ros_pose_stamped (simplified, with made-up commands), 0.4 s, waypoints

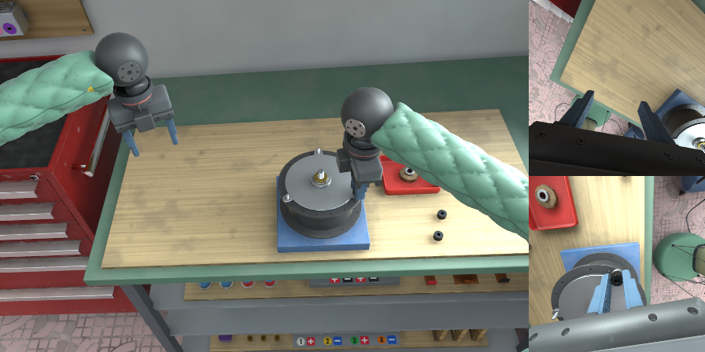R 626 -401 158, 0 0 -100, -100 -2 0, 19. L 740 -4 249, 0 0 -100, 23 -97 0, 70. Camera 57 -214 930, 64 0 -77, -10 -99 -8
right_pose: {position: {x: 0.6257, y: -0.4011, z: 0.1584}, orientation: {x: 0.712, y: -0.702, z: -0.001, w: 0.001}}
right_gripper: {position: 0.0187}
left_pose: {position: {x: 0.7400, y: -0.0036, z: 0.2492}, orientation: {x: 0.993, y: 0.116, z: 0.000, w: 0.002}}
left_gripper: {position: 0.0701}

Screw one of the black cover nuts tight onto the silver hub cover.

right_pose: {position: {x: 0.6271, y: -0.4000, z: 0.1571}, orientation: {x: 0.810, y: -0.587, z: -0.002, w: 0.001}}
right_gripper: {position: 0.0337}
left_pose: {position: {x: 0.7405, y: -0.0036, z: 0.2492}, orientation: {x: 0.993, y: 0.118, z: 0.000, w: 0.002}}
